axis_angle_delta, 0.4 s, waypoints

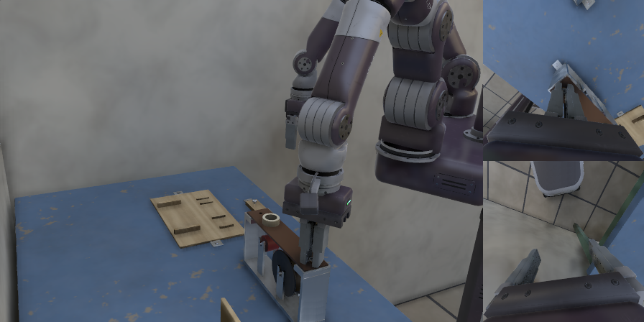R 412 -17 106, 0 0 -100, 0 100 0, 94. L 97 550 129, -1 1 -100, 100 9 0, 10. Base. Camera -167 1170 550, 51 -78 -37, -83 -56 3

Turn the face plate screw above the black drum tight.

right position: 0.0 0.0 0.0; rotation: 0.93 -0.37 -0.07 0.1
left position: 0.0 0.0 0.2; rotation: 0.00 -0.02 1.00 47.9; gripper: 2.5
base: 0.0 0.0 0.0
